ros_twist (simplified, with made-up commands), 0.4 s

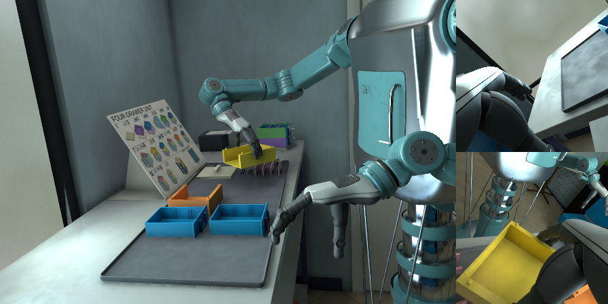R 387 -325 912, -19 -7 -98, -35 94 0, 96, tips 15 -16 121, 22 111 121, 5 110 124. L 388 243 883, 42 1 -91, -91 0 -42, 96, tips 15 12 123, 21 -106 124, 4 -106 125. Base. Camera 560 786 1184, -10 -97 -23, -99 12 -9

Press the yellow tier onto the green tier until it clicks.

right_twist: {linear: {x: 0.000, y: 0.000, z: 0.000}, angular: {x: 0.00, y: 0.00, z: 0.00}}
right_gripper: {position: 0.096}
right_thumb: {thumb_x: 0.000, thumb_y: -0.003, thumb_z: 0.000}
right_index: {index_x: 0.000, index_y: 0.000, index_z: 0.000}
right_middle: {middle_x: 0.000, middle_y: 0.000, middle_z: 0.000}
left_twist: {linear: {x: 0.000, y: 0.000, z: 0.000}, angular: {x: 0.00, y: 0.00, z: 0.00}}
left_gripper: {position: 0.096}
left_thumb: {thumb_x: 0.000, thumb_y: 0.000, thumb_z: 0.000}
left_index: {index_x: 0.000, index_y: 0.000, index_z: 0.000}
left_middle: {middle_x: 0.000, middle_y: 0.000, middle_z: 0.000}
cmd_vel: {linear: {x: -0.002, y: -0.001}, angular: {z: -0.308}}
